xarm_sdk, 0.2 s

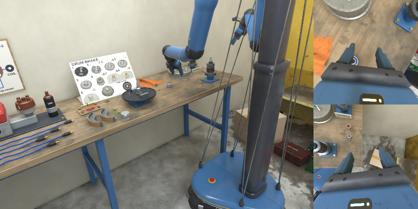R 398 -443 275, 55 -16 -82, 16 -94 29, 75. L 548 17 99, 19 -50 -84, -94 -34 -1, 63. Base. Camera -609 999 569, 75 -50 -43, -59 -81 -8
right.set_servo_cartesian([397.7, -442.8, 274.9, 160.6, -29.9, 19.5])
right.set_gripper_position(679)
left.set_servo_cartesian([548.5, 17.2, 98.7, -179.2, -32.6, -70.2])
left.set_gripper_position(566)
base.move(0.0, 0.0, 0.0)

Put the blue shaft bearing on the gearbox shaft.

left.set_servo_cartesian([563.5, 54.1, 79.2, -179.6, -34.0, -65.7])
base.move(0.1, 0.1, 0.0)
